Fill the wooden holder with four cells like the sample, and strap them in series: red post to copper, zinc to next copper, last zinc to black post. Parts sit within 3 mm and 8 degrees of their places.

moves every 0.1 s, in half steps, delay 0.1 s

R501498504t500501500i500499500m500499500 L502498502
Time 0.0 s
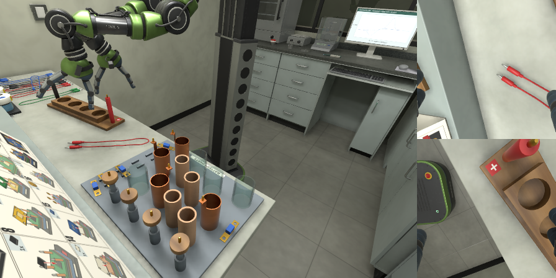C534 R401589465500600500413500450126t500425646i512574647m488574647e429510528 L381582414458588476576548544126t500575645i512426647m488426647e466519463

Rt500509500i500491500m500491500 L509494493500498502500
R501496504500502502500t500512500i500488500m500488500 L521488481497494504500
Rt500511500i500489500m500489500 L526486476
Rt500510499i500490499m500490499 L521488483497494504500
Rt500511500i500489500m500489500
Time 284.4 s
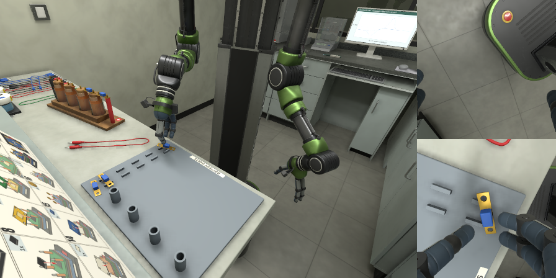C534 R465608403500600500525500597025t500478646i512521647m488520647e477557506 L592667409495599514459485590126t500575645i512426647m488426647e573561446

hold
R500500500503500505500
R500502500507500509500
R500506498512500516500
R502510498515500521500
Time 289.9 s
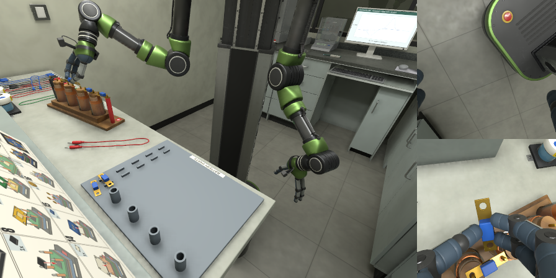C534 R370573447450586489449481584009t500487645i512513647m488514646e465561476 L592667409495599514459485590126t500575645i512426647m488426647e573561446

R465478555470600446500
R467478555477602445500
R469484556480604446500
R469492556486606447500
R473512550492598452500
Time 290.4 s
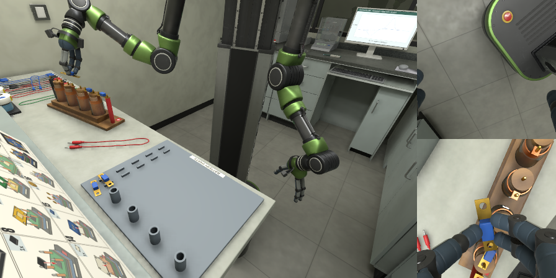C534 R363570458480598498514505599009t500487645i512513647m488514646e452559477 L592667409495599514459485590126t500575645i512426647m488426647e573561446

R479538543497582459500
R487554532499560469500
R492558521501536482500
R498546512501518492500
Rt500508497i500491497
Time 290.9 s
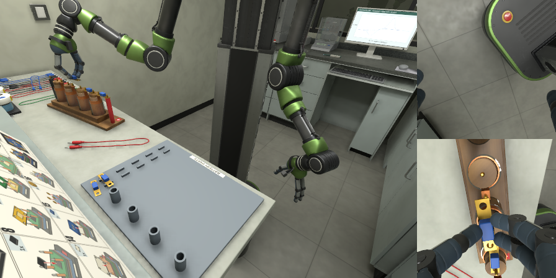C534 R360579464501600501553499585009t500487645i512513647m488514646e448557478 L592667409495599514459485590126t500575645i512426647m488426647e573561446

R504512503500502500500
hold
hold
R502498500500500500500
hold
R502502500504500501500
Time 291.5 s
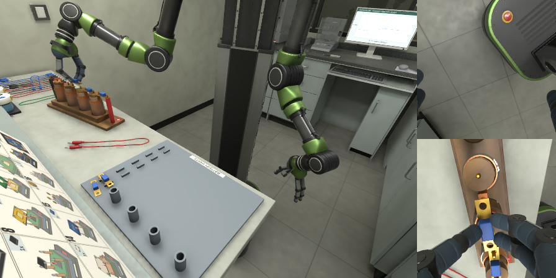C534 R360581465502600501554499584010t500487645i512512647m488514646e449558478 L592667409495599514459485590126t500575645i512426647m488426647e573561446

R502508502508500503500
R502516502
R502522500
R502524500
R502522500
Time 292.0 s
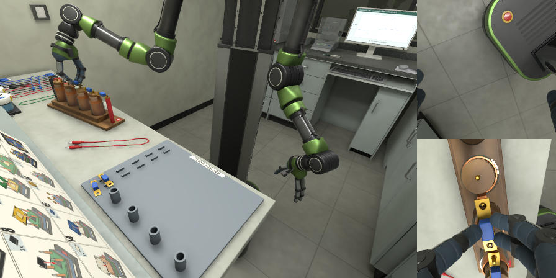C534 R360583465500600504554496584010t500487645i512512647m488514646e450558477 L592667409495599514459485590126t500575645i512426647m488426647e573561446

R502514502
hold
R502502502
hold
hold
R502498500
